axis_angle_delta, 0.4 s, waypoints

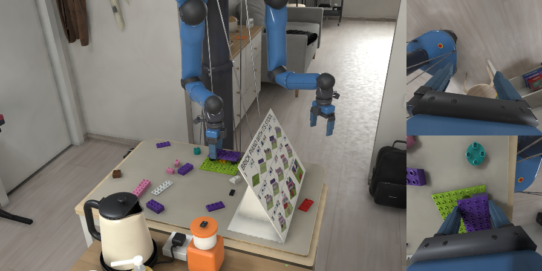R 281 -257 46, 1 0 -100, -62 79 -1, 63. L 418 214 71, 1 0 -100, 100 -6 1, 94. Base. Camera 1527 -988 938, -77 41 -49, 50 86 -6

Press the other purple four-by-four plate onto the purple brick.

right position: 0.0 0.0 0.0; rotation: 0.69 0.72 0.00 0.7; gripper: 7.8
left position: 0.2 -0.1 0.0; rotation: 0.58 0.82 -0.01 0.2
base: 0.0 0.0 0.0
